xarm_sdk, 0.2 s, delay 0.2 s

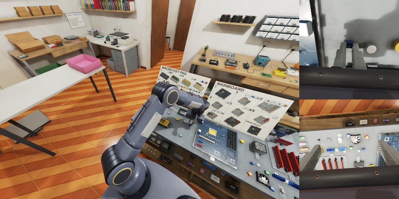R 316 -479 268, 0 0 -100, 0 100 0, 110. L 547 -27 23, 0 0 -100, 3 100 0, 11. Base. Camera 43 39 695, 60 35 -71, 50 -86 0
right.set_servo_cartesian([315.7, -478.5, 267.6, 179.9, -0.1, 180.0])
right.set_gripper_position(850)
left.set_servo_cartesian([547.0, -26.8, 23.3, -179.9, -0.1, 178.3])
left.set_gripper_position(84)
base.move(0.0, 0.0, 0.0)

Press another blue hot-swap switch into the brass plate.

right.set_servo_cartesian([315.6, -478.5, 267.6, 180.0, -0.1, 180.0])
left.set_servo_cartesian([546.8, -26.1, 22.4, -180.2, 0.2, 178.3])
left.set_gripper_position(0)
base.move(0.1, 0.0, 0.0)
